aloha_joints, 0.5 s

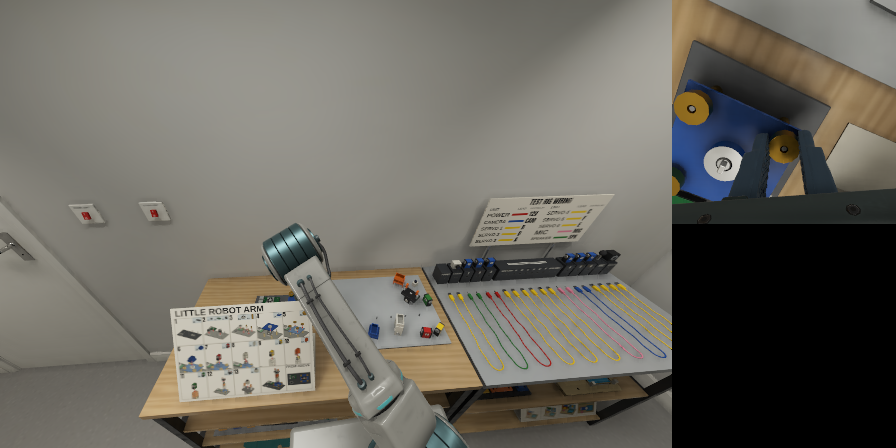R joints -35 56 -21 96 32 34 59, 565 182 69, 0 0 -100, -90 -44 0, 23. Torso joints 589. Base. Camera 12 139 858, 81 -10 -57, -12 -99 0
[-0.615, 0.972, -0.374, 1.683, 0.564, 0.594, 1.033, 0.21, 0.589, 0.000, 0.000, 0.000]

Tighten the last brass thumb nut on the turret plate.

[-0.749, 1.026, -0.569, 1.686, 0.814, 0.686, 1.790, 0.00, 0.589, 0.000, 0.000, 0.000]
